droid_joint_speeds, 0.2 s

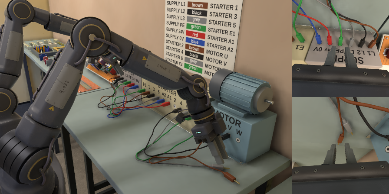R joints -23 39 -51 85 -20 44 67, 545 -426 64, 16 -47 -87, 95 32 0, 21. L joints -8 23 -11 87 -19 40 5, 599 274 135, 51 0 -86, 0 100 -1, 21. Torso joints 435. Base. Camera 5 -831 526, 52 76 -39, 83 -56 0

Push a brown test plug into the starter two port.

[0.17, 0.13, 0.05, -0.03, 0.05, -0.13, -0.01, 0.72, 0.00, 0.00, 0.00, -0.01, 0.00, 0.00, 0.00, 0.81, 0.000, 0.000, 0.000, 0.00]
